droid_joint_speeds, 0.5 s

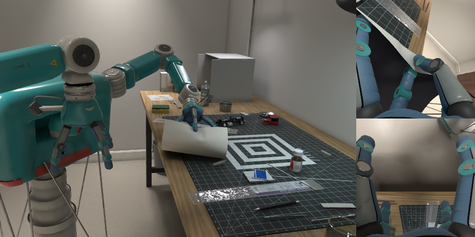R joints 105 59 -65 104 111 -101 -19, 439 -174 953, 0 0 -100, 0 100 0, 126, tips 0 -73 123, 72 0 123, 0 72 123, -72 0 123. L joints 85 110 -97 131 19 14 -112, 444 292 876, 59 -72 -36, 24 -27 93, 0, tips 0 5 125, 76 0 122, 0 -5 127, -76 0 122. Torso joints 264. Camera 923 -551 1228, -52 80 -31, 83 55 3

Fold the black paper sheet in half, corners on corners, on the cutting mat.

[0.00, 0.00, 0.00, 0.00, 0.00, 0.00, 0.00, 0.00, 0.000, 0.000, 0.000, 0.000, 0.000, 0.000, 0.000, 0.000, 0.000, 0.000, 0.000, 0.000, -0.23, -0.04, -0.23, -0.07, 1.16, 0.65, -1.43, 1.00, 0.000, 0.000, 0.000, 0.000, 0.000, 0.000, 0.000, 0.000, 0.000, 0.000, 0.000, 0.000, 0.000]
